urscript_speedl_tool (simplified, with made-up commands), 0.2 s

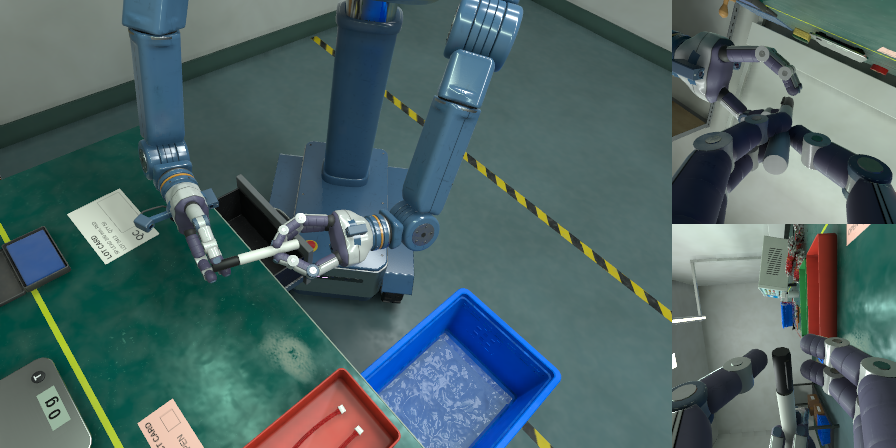R -127 584 372, 50 5 -86, -3 100 4, 26, tips 0 -22 146, 12 21 147, -12 21 147. L -32 589 404, -94 -7 -33, 29 34 -89, 0, tips 0 11 144, 12 -2 145, -12 -9 146. Camera 1461, 7 78 62, 100 -9 0

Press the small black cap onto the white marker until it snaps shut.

right: speedl(in_tool([0.012, 0.000, -0.005, 0.01, 0.42, -0.04]), a=5)
right: rq_move(223)
right: set_thumb([0.000, 0.024, 0.000])
right: set_index([0.000, -0.031, -0.005])
right: set_middle([0.000, -0.028, 0.000])
left: speedl(in_tool([0.000, 0.000, 0.000, 0.00, 0.00, 0.00]), a=5)
left: rq_move(255)
left: set_thumb([0.000, 0.000, 0.000])
left: set_index([0.000, 0.000, 0.000])
left: set_middle([0.000, 0.000, 0.000])
